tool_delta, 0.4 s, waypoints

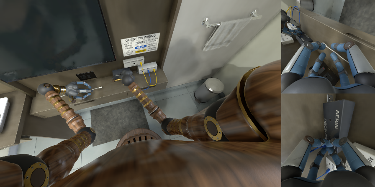R -131 818 599, -14 74 66, 56 -50 67, 3, tips 0 -17 175, 6 -4 170, -4 5 169, -19 5 177. L -446 801 433, 62 71 35, -8 50 -86, 32, tips 0 26 179, 25 0 178, 0 -26 179, -26 0 179. Base. Camera 870, 0 89 45, 100 0 0

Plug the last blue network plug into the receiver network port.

R503502504489509502498t500525482i476504479m504476481r540492468 L500500500500500500501t500500500i501500500m500500500r500500500 B500500500
